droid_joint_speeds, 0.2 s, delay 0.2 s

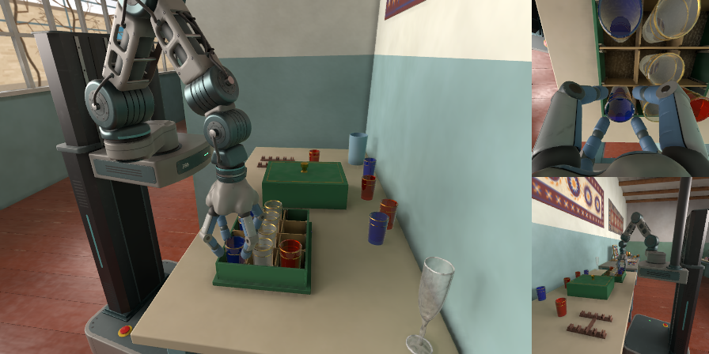R joints 68 -60 29 126 1 25 23, 430 -201 88, 0 -1 -100, 85 -53 0, 62, tips 0 -40 157, 40 0 157, 0 40 157, -40 0 157. Torso joints 565. Base. Camera 708 -690 481, -35 85 -39, 93 37 -2

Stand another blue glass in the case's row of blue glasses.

[-0.25, 0.05, -0.28, -0.21, 0.00, 0.49, 0.19, 0.61, 0.000, 0.000, 0.000, 0.000, 0.000, 0.000, 0.000, 0.000, 0.000, 0.000, 0.000, 0.000, 0.000, 0.000, 0.000, 0.00]
